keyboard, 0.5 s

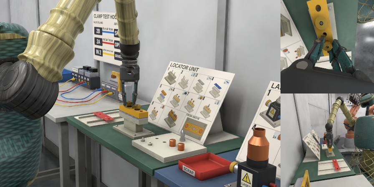R -45 389 1657, -1 100 0, -100 -1 -5, 24. Camera 520, 0 21 98, 100 0 0

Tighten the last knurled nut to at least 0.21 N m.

> w1 q12 z11
